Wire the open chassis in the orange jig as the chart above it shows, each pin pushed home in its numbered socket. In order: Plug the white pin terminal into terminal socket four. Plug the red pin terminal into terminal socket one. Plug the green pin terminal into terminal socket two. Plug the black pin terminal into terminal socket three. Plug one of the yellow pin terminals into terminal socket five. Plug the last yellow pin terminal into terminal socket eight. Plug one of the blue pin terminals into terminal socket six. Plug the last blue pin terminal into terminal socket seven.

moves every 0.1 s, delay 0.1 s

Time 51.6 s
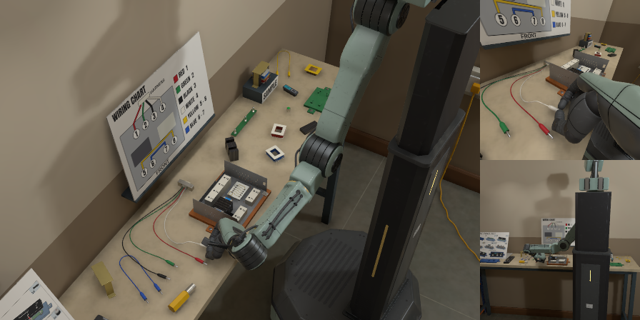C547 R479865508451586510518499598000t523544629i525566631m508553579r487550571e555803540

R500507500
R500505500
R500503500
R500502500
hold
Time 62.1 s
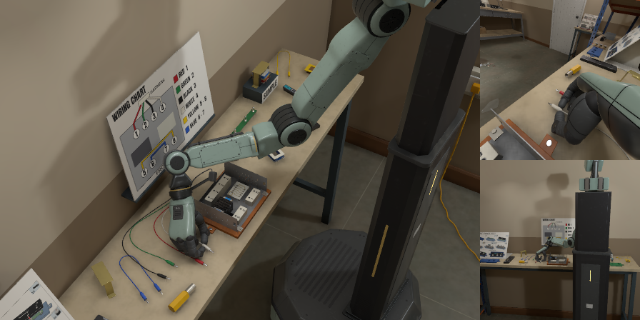C547 R475868511540591488472500404000t522542628i525567631m508552590r487548580e537806573

Rt500499500i500499499
Rt500502499i501496498m500500499r500500499
R501502500t500505498i501494497m500500496r500500496
Rt500506498i501493497
Rm500500496r500500496
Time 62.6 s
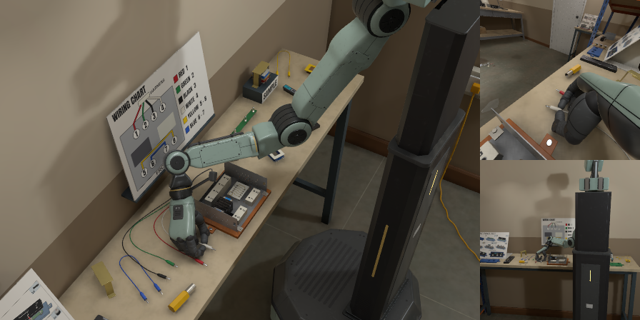C547 R475868511540591488472500404000t522543628i525564630m508552586r487549576e537806573

R500502500m500500496r500500497
Rm500500496r500500497
Rm500500496r500500497
Rm500500496r500501497
hold
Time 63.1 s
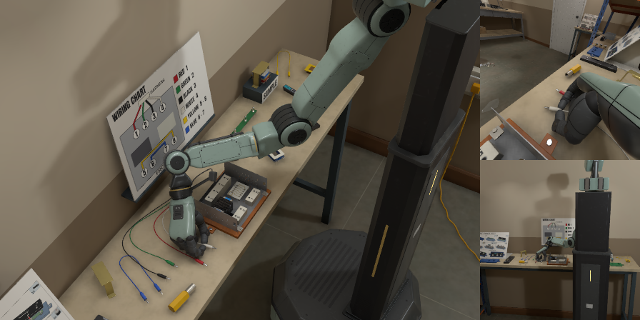C547 R475868511540591488472500404000t523543628i525564630m508553580r487549572e537806573

Rm500500497r500501497
R500497500m500501497r500501497
R500491500
R500484499500500501500i501496498m500501498r500501498
R500477499503500503500t501503499i501497499r500501499
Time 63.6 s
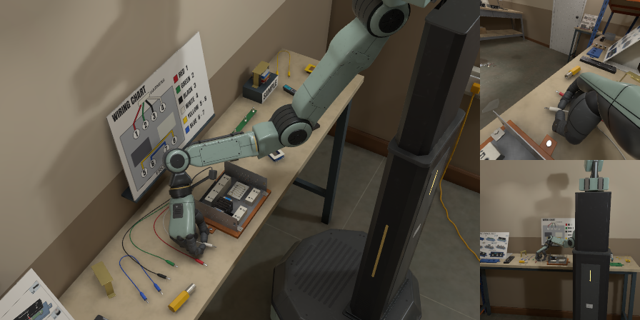C547 R475864511540591489472500404000t522543628i525564630m508554576r487550568e538807573

R498475500506502505500m500500502r500500501
R497477499509504507500r500500502
R496480499511505509500t500504499i500496498
R496480500512506511500t500505498i500495497m500500499r500501500
R496480502511507512500r500501499
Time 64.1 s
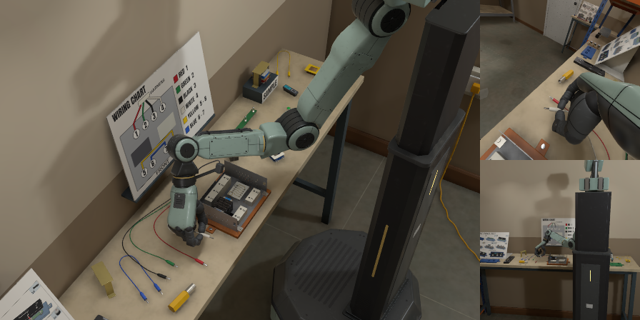C547 R472852511525597502463512408000t522543628i525564631m508554578r487551569e543809571

R497481503511508512500t501506498i501494497
R498481505510508513500m500500499r500500499
R499480506509508513500
R500480508509508513500
R502480511509508514500
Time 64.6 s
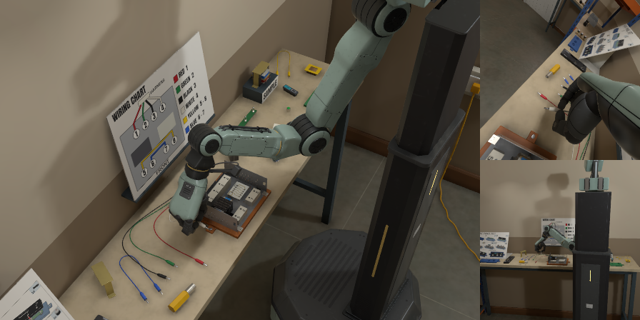C547 R470840516500598520444516419000t522544629i525564631m508554576r487552568e551812569

R505481514510508514500
R507482517510508513500
R508485520510508513500
R509488523511508513500
R511490526512508512500
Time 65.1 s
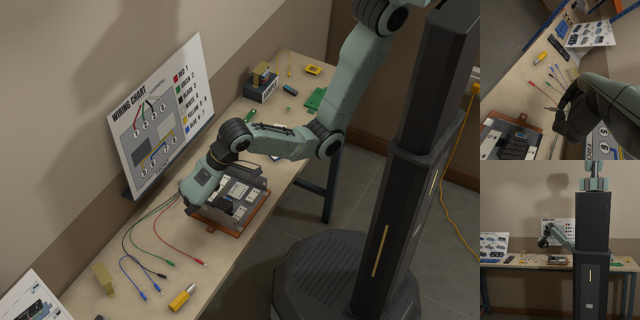C547 R473831526482591537429514431000t522544629i525564631m508554576r487552568e563816571

R512493528512508511500
R512496530513509510500
R512499532513510510500
R511501532513510510500
R511502532513510510500
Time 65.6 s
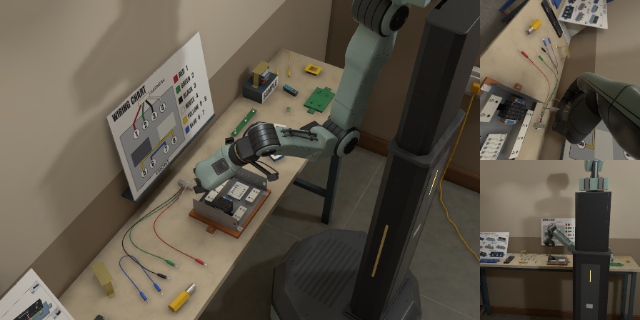C547 R479828544474576560416512448000t522544629i525564631m508554576r487552568e575820577

R511503531512510510500
R510504530512509511500
R510504528512508511500
R510504526512508511500
R508505523511506511500
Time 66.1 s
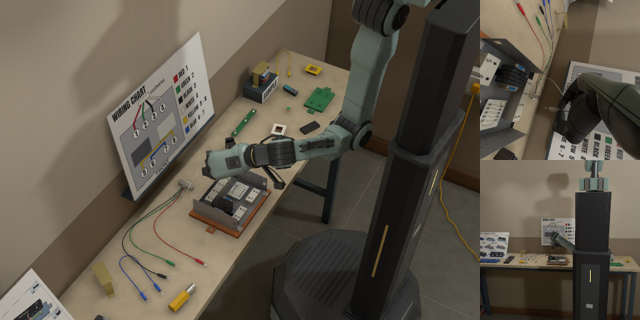C547 R485829561472555579406503465000t522544629i525564631m508554576r487552568e586821586

R507507518510504511500
R506511514508502508500
R504515509506501505500
R502513505503501503500
Rt501505498i501495498
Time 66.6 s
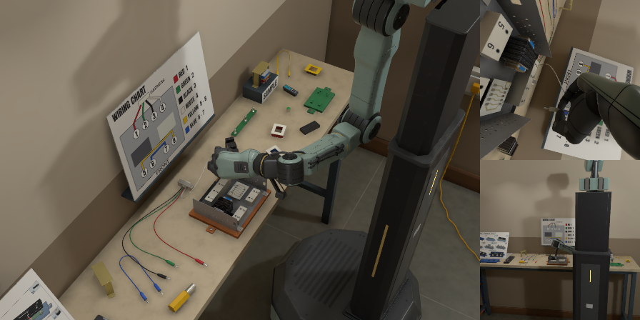C547 R488834568469541586405494469000t522544629i525564631m508554576r487552568e592822592

Rt501504498i501496498
R500500500500500500500t501503499i501497499m500500501r500500501
Rm500500503r500499502
Rr500499503
Rm500499503
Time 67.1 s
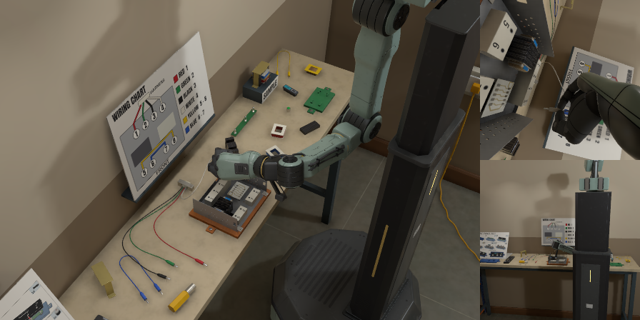C547 R488834568469541586405494469000t522543629i525564631m508554579r487551570e592822592

hold
hold
R500501500497500499500
R499503501494500498500
R499505502491500498500
R499507502489501497500
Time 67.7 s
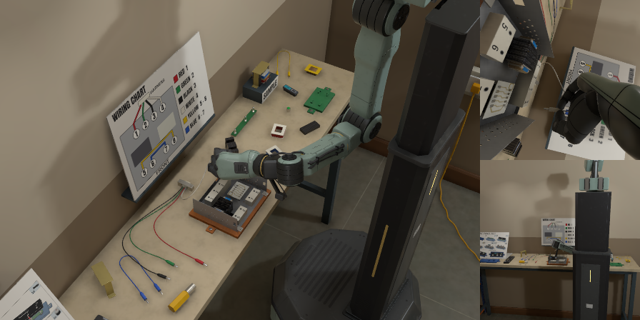C547 R488836568470548582405493470000t522543629i525564631m508553580r487551571e593821592

R499507502488501497500
R499507502488500497500
R500508502491500497500
R500509502493501498500
R500511501
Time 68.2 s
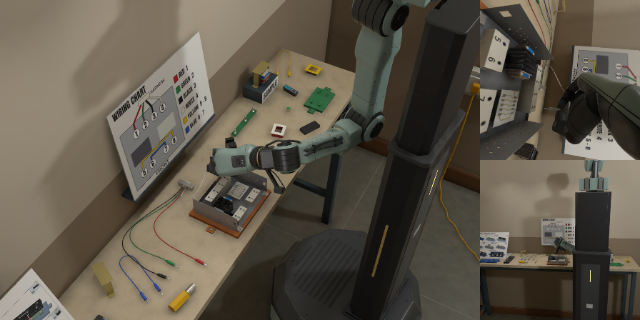C547 R487841569474563573404493472000t522543629i525564631m508553580r487551571e594821593

R500512500
R500508500
hold
hold
hold
hold
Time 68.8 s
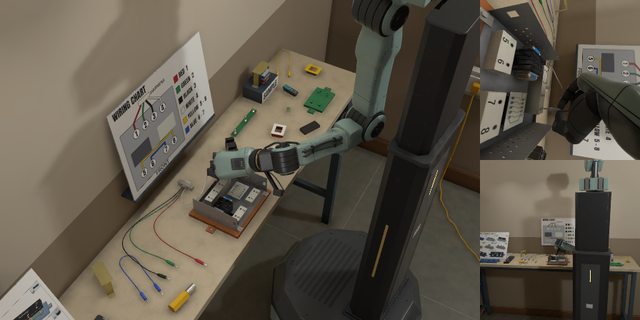C547 R487844569475565572404493473000t522543629i525564631m508553580r487551571e595821594

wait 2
R500501500
R500502500
R500503500
R500504500
R500503500
hold
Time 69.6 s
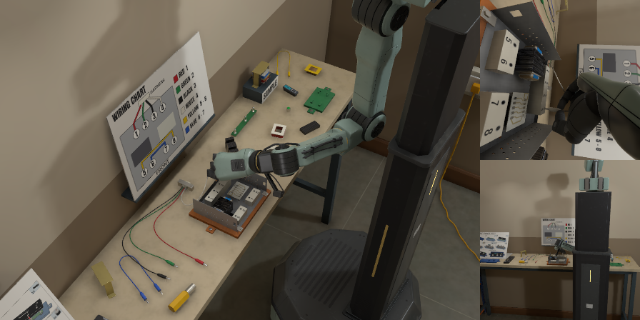C547 R487846569475565572404493473000t522543629i525564631m508553580r487551571e595821594

Rt501504498i500496498
R500501500t501505498i500495497m500501499
Rm500501498r500500499
Rt501506498i501494497m500501497r500501498
Rt501506497r500501497
Rm500500498
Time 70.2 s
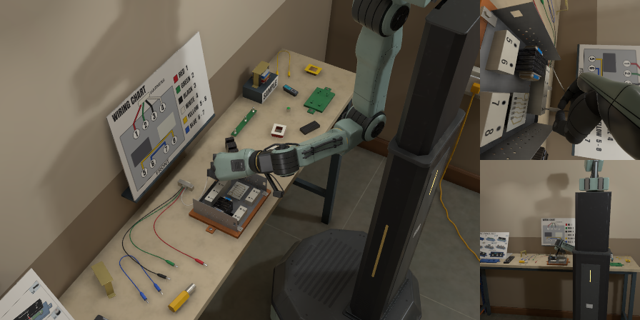C547 R487846569475565572404493473000t521544629i525564631m508554577r487551569e595821594

Rt502507497
hold
Rt502508497i502493496
R500502500t502510496i502491495
R500503501t502510495i502490494
R500505501
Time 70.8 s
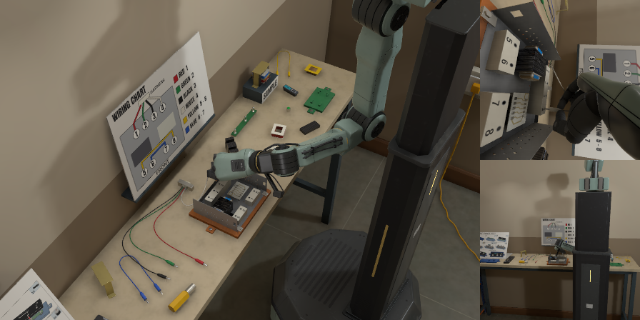C547 R487846569474565572404492473000t521544629i526564631m508554576r487552568e595821594

R500506501
R501506500
hold
hold
hold
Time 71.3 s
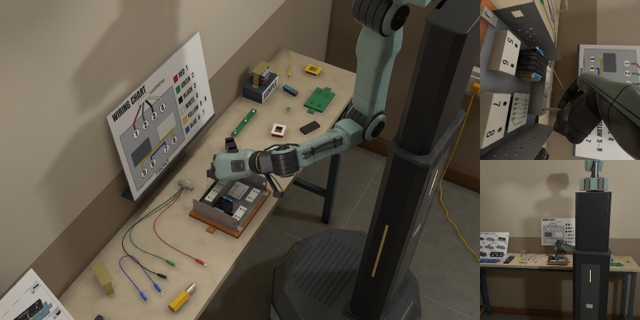C547 R487846569474565571404492473000t520545628i525564630m508554576r487552568e595821594

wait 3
Rt505515493i503485492
Rt506520488i504480487
Rt506521488
hold
hold
R500504501
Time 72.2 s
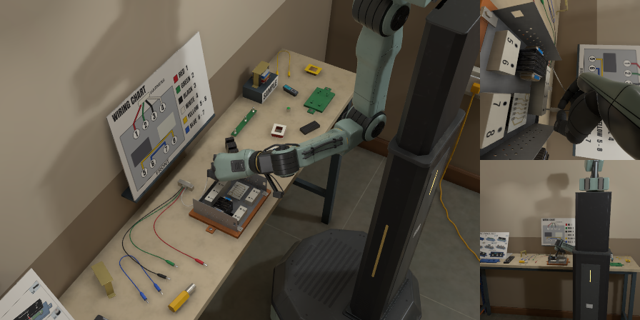C547 R487846569474565571404492473000t519545628i525564630m508554576r487552568e595821594

R501505501
R501507501
R501508501
R501509501
R501510501
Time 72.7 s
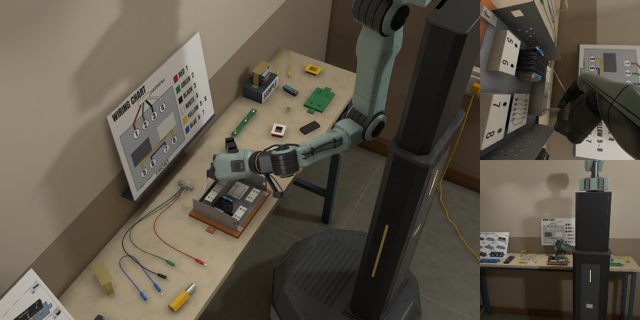C547 R487847569474565571404492473000t518546628i525564630m508554576r487552568e595821594

hold
R502509502
hold
hold
R502505502
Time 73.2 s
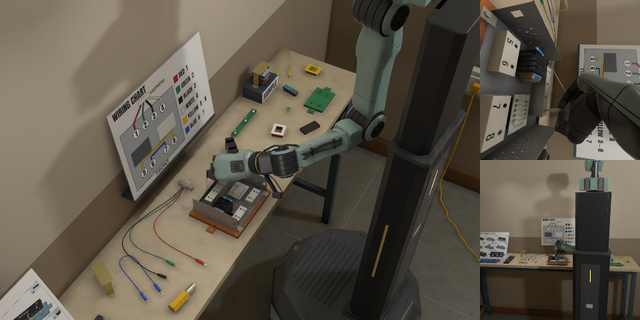C547 R487847568474565571404492473000t518546627i525564630m508554576r487552568e595821594

R502502502
R502500502
R502498501
R501497500502501502500
R500497500503503505500t506517490i503484490m500501499r500501499
